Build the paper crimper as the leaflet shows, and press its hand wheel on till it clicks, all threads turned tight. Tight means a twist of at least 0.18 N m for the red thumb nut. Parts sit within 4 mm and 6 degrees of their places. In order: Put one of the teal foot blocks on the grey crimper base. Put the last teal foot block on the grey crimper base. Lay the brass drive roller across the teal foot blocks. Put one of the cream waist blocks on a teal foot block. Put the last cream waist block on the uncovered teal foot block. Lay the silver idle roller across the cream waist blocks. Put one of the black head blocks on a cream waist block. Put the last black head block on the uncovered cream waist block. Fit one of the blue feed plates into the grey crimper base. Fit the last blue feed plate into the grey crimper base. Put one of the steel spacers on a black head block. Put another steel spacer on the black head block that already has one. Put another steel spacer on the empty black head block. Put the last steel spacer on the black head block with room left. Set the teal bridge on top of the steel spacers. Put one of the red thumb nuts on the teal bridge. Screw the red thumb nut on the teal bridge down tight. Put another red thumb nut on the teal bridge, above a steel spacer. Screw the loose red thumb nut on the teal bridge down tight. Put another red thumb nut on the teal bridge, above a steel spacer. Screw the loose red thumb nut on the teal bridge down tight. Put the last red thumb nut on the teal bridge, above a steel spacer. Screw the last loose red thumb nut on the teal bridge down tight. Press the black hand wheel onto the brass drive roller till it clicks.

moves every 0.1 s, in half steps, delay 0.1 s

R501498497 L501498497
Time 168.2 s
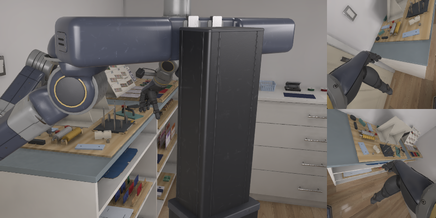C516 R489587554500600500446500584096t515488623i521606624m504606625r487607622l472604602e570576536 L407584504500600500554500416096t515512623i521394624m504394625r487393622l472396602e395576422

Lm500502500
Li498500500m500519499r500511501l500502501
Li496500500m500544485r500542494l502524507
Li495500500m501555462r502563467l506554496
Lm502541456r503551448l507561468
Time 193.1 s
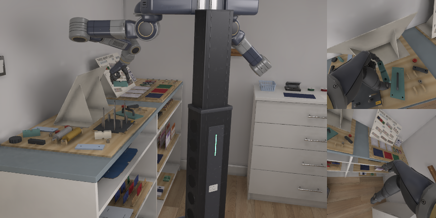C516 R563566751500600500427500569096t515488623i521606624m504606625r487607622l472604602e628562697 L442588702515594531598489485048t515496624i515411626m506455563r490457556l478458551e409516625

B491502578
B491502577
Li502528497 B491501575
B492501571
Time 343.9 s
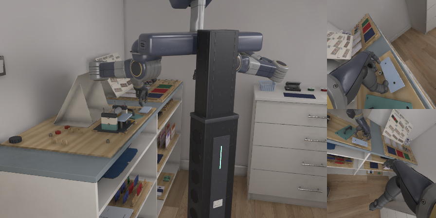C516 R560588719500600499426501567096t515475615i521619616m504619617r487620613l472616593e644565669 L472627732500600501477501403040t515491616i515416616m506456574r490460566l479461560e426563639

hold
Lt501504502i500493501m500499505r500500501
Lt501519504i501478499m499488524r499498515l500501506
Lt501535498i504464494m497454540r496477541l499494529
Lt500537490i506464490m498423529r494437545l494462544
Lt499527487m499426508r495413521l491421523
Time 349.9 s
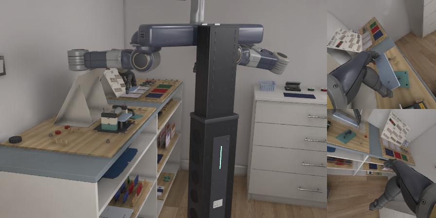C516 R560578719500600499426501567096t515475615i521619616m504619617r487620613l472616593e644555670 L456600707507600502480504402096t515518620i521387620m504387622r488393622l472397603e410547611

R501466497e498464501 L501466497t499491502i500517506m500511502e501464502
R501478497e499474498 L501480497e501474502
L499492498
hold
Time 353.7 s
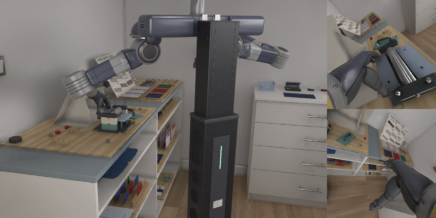C516 R560571719500600499426501567096t515475615i521619616m504619617r487620613l472616593e644548669 L426621663516599502478506403096t515519620i521388621m504388622r488393622l472397603e421563561

L504500499496498520500e487474504
L502500499498498515500
L502500499500500508500
hold
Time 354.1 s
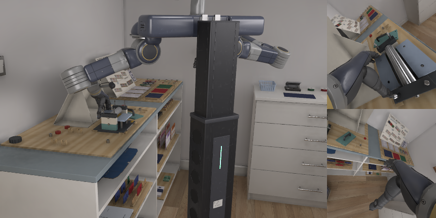C516 R560571719500600499426501567096t515475615i521619616m504619617r487620613l472616593e644548669 L425622663501600500478500402096t515519620i521388621m504388622r488393622l472397603e419559561

hold
hold
L501500497501500504500
L501502497502502506500
L501502497
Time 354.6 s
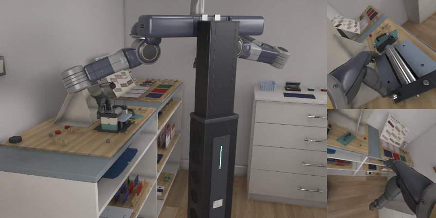C516 R560571719500600499426501567096t515475615i521619616m504619617r487620613l472616593e644548669 L425622663499600500478500403096t515519620i521388621m504388622r488393622l472397603e419559561

L501504497
L501506497
L499506498
L499506498
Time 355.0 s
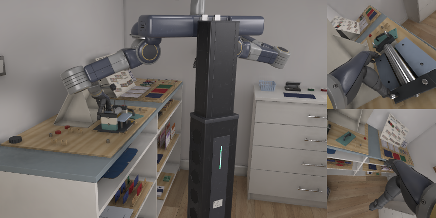C516 R560571719500600499426501567096t515475615i521619616m504619617r487620613l472616593e644548669 L425623663498600501477500403096t515519620i521388621m504388622r488393622l472397603e419559561

L501506497
L501508497
L501508497
hold
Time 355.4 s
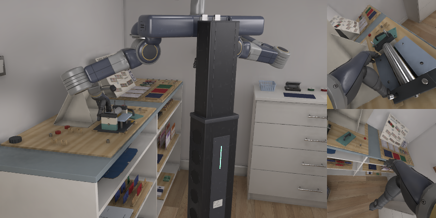C516 R560571719500600499426501567096t515475615i521619616m504619617r487620613l472616593e644548669 L425625663498600501477500403096t515519620i521388621m504388622r488393622l472397603e419560561

L499498498
hold
hold
L501500497
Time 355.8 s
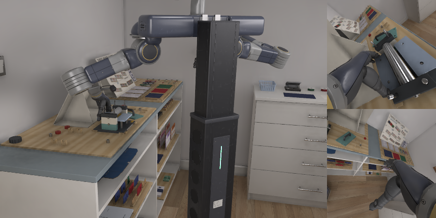C516 R560571719500600499426501567096t515475615i521619616m504619617r487620613l472616593e644548669 L425625663498600501477501403096t515519620i521388621m504388622r488393622l472397603e420560561

hold
hold
L501502497500498500500t500494502i500510504m500506502
L501506497t500499500i500502500m500501500l500499500
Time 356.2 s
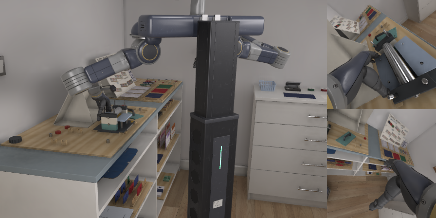C516 R560571719500600499426501567096t515475615i521619616m504619617r487620613l472616593e644548669 L425625663498600501477500403096t515519620i521388621m504388622r488393622l472397603e420560561

Lt500501499i500499499m500499499r500499499
L501504497498500501500t500502498i500498498m500498498r500497498l500498499
Lt500503498i500497498m500497498r500495498l500497498
Lt501505497i500495497m500494496r500491495l500493495
